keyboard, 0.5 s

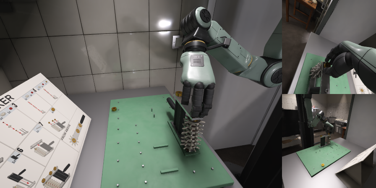R 160 231 338, 0 100 0, -22 0 -98, 21, tips 20 36 150, 31 76 150, 8 76 150, -13 48 80. Base. Camera 422, -2 46 89, 100 4 0

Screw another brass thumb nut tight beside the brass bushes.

> s1 e6 x18 thumb 1 12 -4 index -1 -4 -2 middle 0 -5 -3 ring 0 0 -4
